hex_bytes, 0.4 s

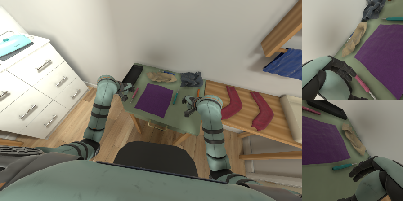R 196 522 276, 0 100 0, -13 0 99, 47, tips 13 9 105, 18 69 106, 3 69 105. L -137 512 360, 0 100 0, -47 -1 -88, 47, tips 13 -9 105, 18 -69 106, 4 -68 105. Base. Camera 1398, -1 85 52, 100 1 0

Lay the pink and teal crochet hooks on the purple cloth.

80293C89481C80356690A8008267FE7FF7D17FD8017DF7FE7AC74B8A680B7F9B709387FF7DB7FE7FF82C7FD8018207FE800800800
